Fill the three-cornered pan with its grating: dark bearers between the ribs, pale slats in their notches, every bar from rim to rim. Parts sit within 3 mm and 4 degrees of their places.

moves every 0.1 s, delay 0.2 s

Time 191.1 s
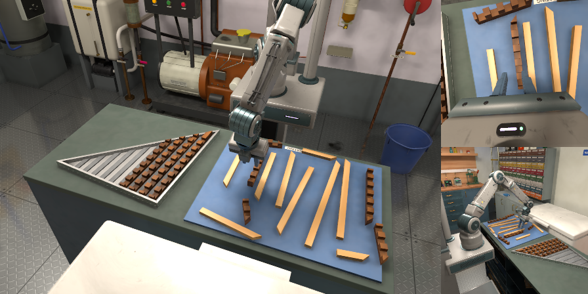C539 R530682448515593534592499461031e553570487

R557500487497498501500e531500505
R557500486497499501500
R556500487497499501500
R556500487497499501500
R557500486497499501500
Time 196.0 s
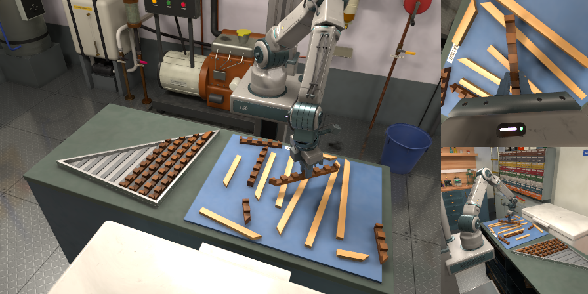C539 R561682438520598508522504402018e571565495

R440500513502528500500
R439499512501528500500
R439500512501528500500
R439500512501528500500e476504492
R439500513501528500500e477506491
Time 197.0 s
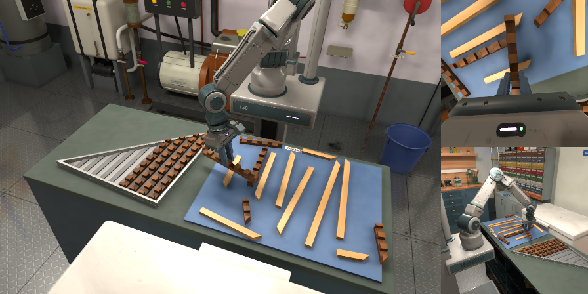C539 R503682449521597492433508426018e548567489

R440499512500529500500e471515492
R439499512500529500500
R439500512500529499500
R439500511500528499500
R439501512500528499500
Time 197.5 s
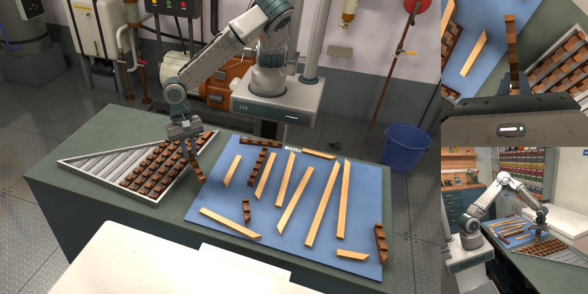C539 R469682456516597483405510472018e529575485

R441501512500528499500e466522497
R443503512500529499500e468524497
R448505510500528500500
R456507508500525500500
R465509507499520500500
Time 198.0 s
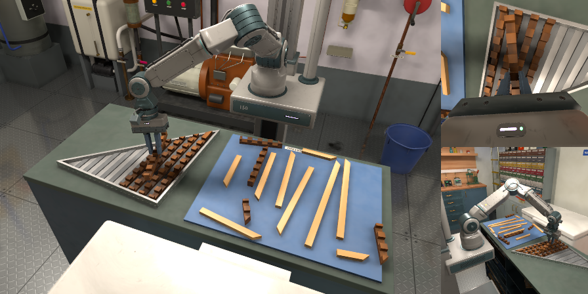C539 R442682461509597478402513516018e515584483

R475509505499513500500
R483508504500507500500
R492504501500503500500
hold
R500499500
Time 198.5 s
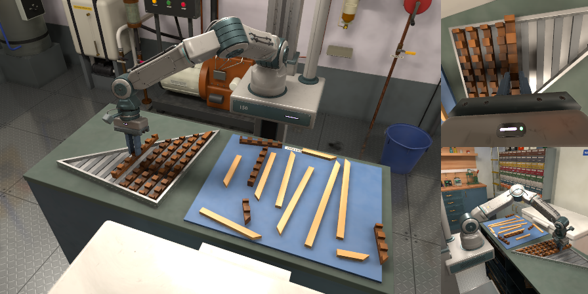C539 R426687464503597475411514544018e504592484

hold
R500500500
R500503500
R500509500
R500513500
R500514500
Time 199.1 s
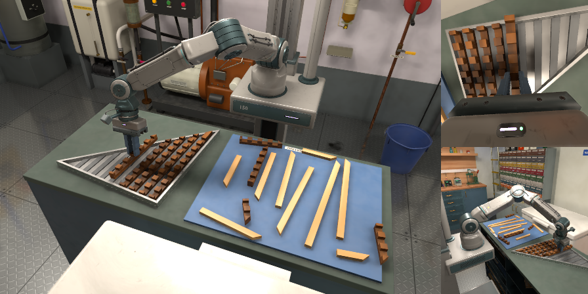C539 R425687464502597475412514545018e504593484

R500511500
R499508500
R498504499
R496502500
R497502499501500503500
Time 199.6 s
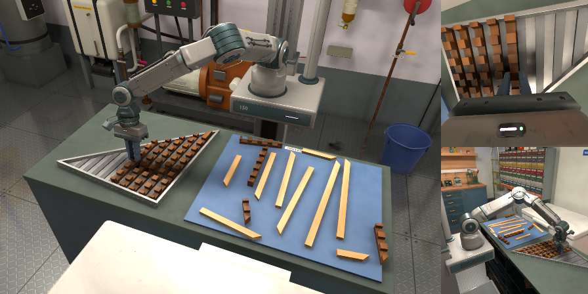C539 R425693464502597475412514545018e502596483

R499505498505500510500e518503488
R500505498506500512500e524503485
hold
hold
hold
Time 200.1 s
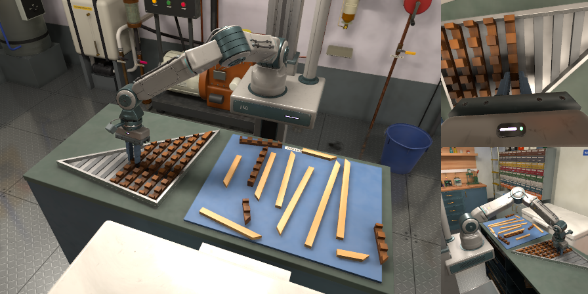C539 R424695464492598481411501546018e508597480

R499502499500500501512
hold
hold
hold
R500496500
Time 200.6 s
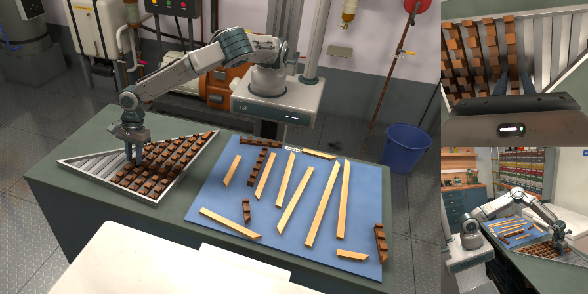C539 R424695464491598481411501546030e508597480

R500489500
R500481500
R501475500
R502475500500497500500
R506479500501492500500
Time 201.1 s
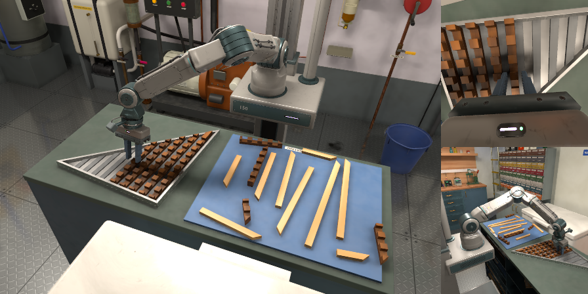C539 R424692464491598481411501546030e509595480

R512485500501485500500
R518491499502480499500
R522495498502477499500e509490502
R525499498502476499500e511491500
R528500497501476500500
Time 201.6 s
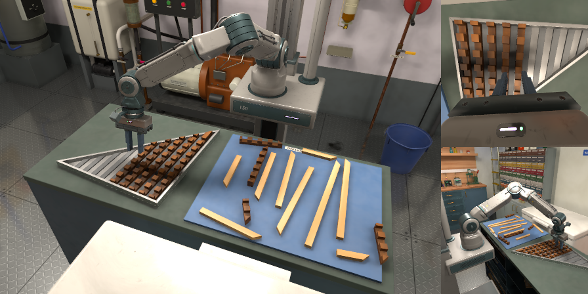C539 R428682464494598481404500529030e512588483

R529500498501476500500
R529500498502476500500
R528500498502476500500
R528501497502476500500
R528500498502476500500
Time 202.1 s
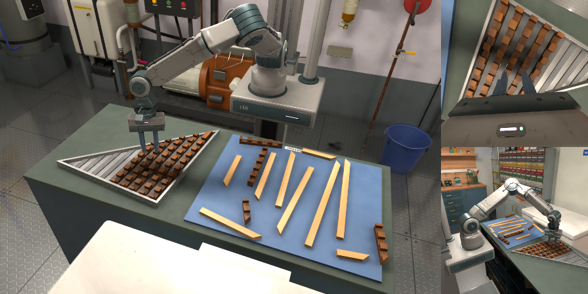C539 R442682462502598483401500487030e518582483

R528500498502476500500
R528500498501476500500e516491501
R528500498501476501500e516492501
R528500497501476501500
R529500497502476501500
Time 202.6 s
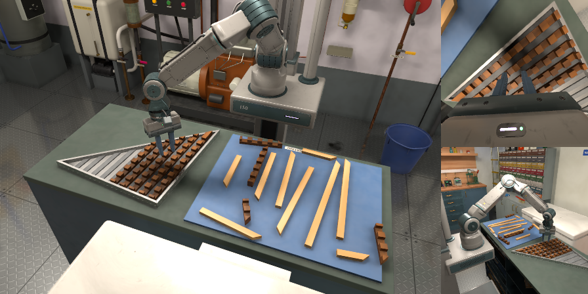C539 R457682461508599488417500444030e526576485

R528500498502477501500
R529500498501476501500
R528500498501476501500
R528500498501476501500
R528500497501477501500
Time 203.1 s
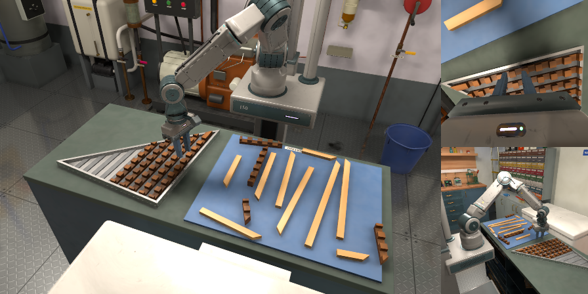C539 R472682460510599494447500415030e534570487

R528500498500476501500
R528500498500476501500
R528500498500476502500
R529500497501476502500
R528500498500476502500e517493506
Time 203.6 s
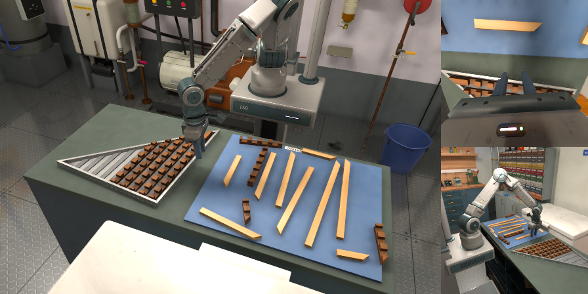C539 R484682459509600498482500402030e539566490

R528500498500477501500e515493507
R528500498500477501500e513493508
R528500498500476501500e512492509
R528500498500476501500
R528500498499476501500
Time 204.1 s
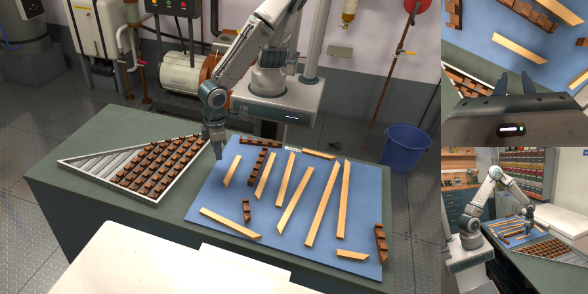C539 R499682458506600501523500403030e547562494

R528500497499476501500
R528500498499476501500
R529501497499476501500
R528501497499476501500
R527503498499476501500
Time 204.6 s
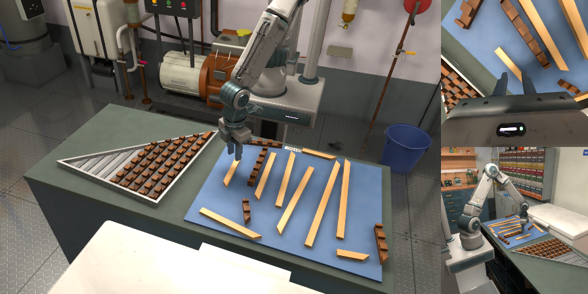C539 R513682457503600502561500421030e552558499

R525504498499476501500
R522506499499478501500
R519508498499481501500
R514509498499486500500
R510509499499492500500
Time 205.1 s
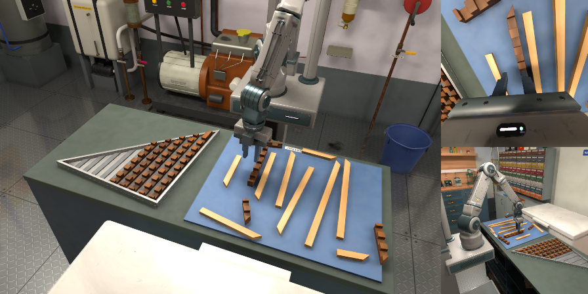C539 R527684456500600501589500455030e556556502

R505506500500496500500
hold
hold
R500500500
hold
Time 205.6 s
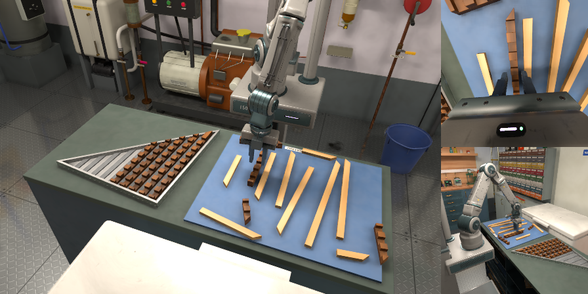C539 R530687455500600500594500465030e556557501

R500501500
R500506500
R500512501
R500515501
R499515500
R499511500
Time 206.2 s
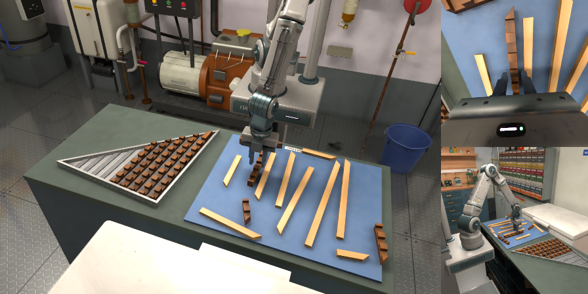C539 R531691455500600500594500465030e555559498

R500506500
R500502500
R500501500
hold
R500500500500500500470
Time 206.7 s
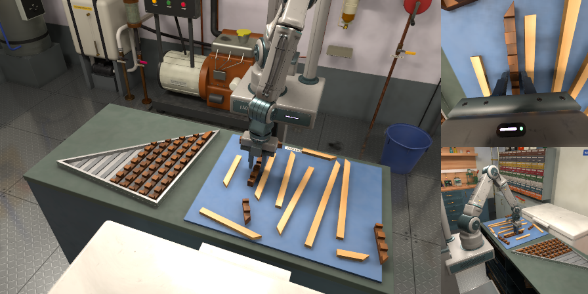C539 R530694455500600500594500465030e555561496

hold
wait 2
R500499500
R500493500
R500486500
R500479501
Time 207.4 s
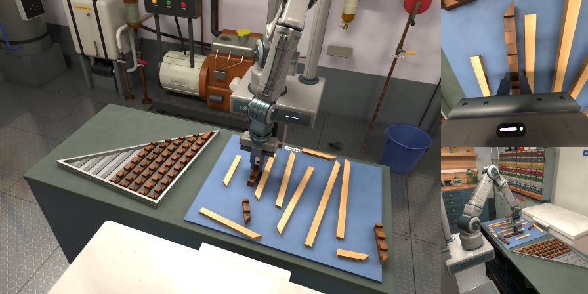C539 R530694455500600500594500465018e555561496

R499476501e506488516
R491478501500500499500e500490513
R481483501500501499500
R467489501499501499500
R458494502499501498500
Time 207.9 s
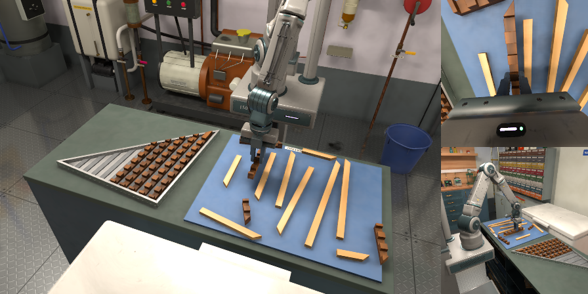C539 R528684456501600500594499465018e555555503

R449497502499502498500
R442499503
R440500503499502499500
R439500503
R439500503499502498500e467513491
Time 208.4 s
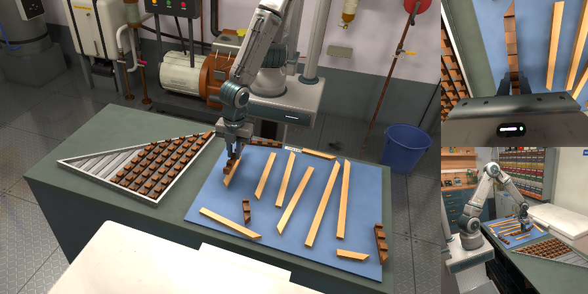C539 R508681456503600499593496462018e544556502

R439499503
R440500503499501499500
R440500503499501499500
R440500503499502498500
R439499503
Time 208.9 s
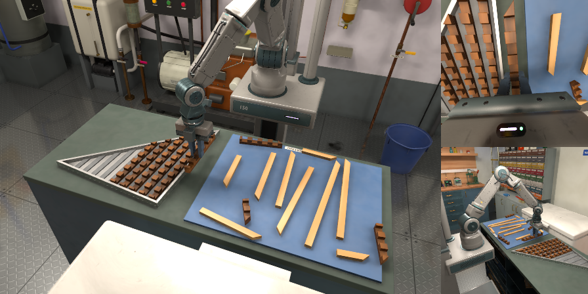C539 R474682458506600497591493460018e523565497

R439499502499502499500
R440500502499502499500
R440501502499502499500
R441502503499501499500e461534499
R444503503499501499500e462536500
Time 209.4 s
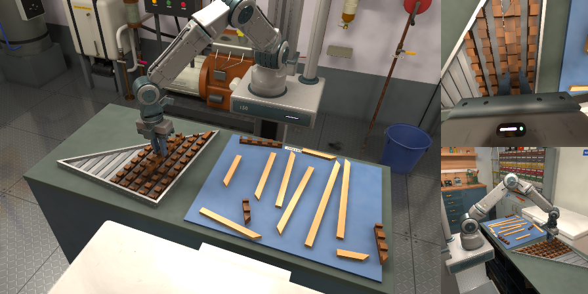C539 R447681459509599495590490458018e507574496

R449505502499501499500
R456507501499502499500
R465509501
R475509501
R484508501499500500500
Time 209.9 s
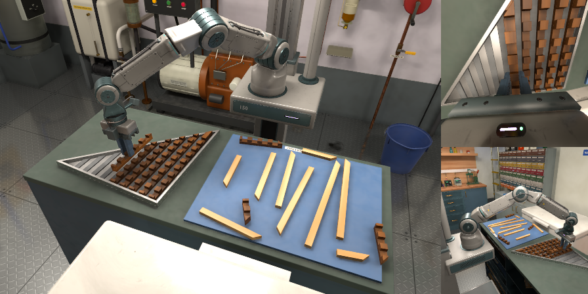C539 R418684460512599494588487455018e485595498

R492505500
hold
hold
hold
hold
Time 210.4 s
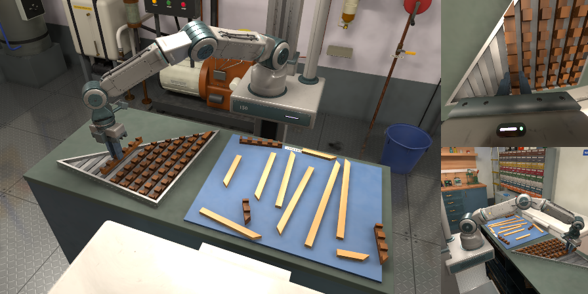C539 R412687460512599493588486455018e482600499

R500506500
R500513500
R499517500
R499514500
R500509500
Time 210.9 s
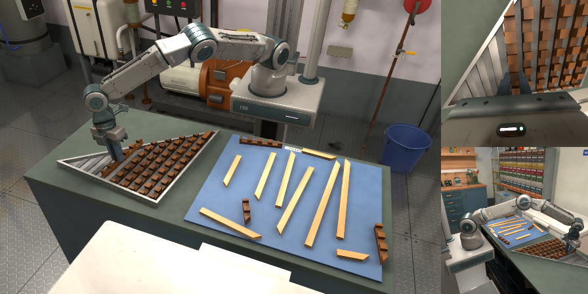C539 R412690460512599493588486455018e481601498

R499506499
R497503499
R496502500501500501500
R497503500504500506500
R499505499506500511500
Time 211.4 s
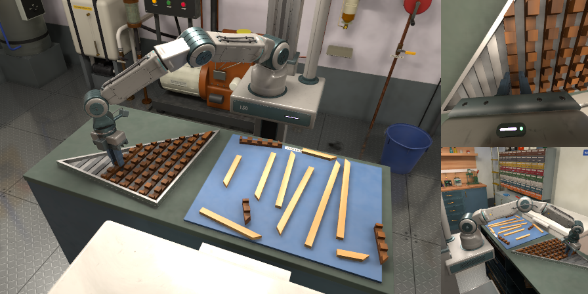C539 R412694460512599493588486455018e480604498

R499505498505500510500
hold
hold
R498501499500500501500
hold
